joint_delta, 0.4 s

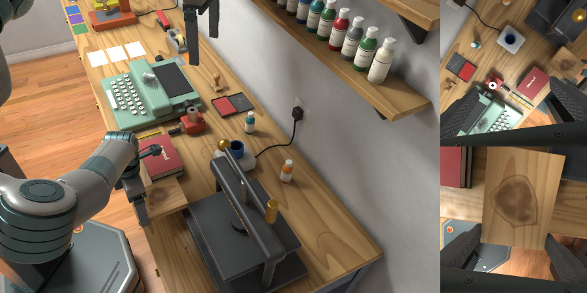R joints 80 0 -121 102 -108 63 -116, 423 84 69, 0 0 -100, 71 -70 0, 109. L joints -35 127 35 112 -64 73 -139, 523 383 442, 0 0 -100, 0 -100 0, 128. Torso joints 885. Camera 837 -371 943, -23 64 -74, 94 34 0

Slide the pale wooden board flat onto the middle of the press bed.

R514583489456530460369490 L500499500500500500500500
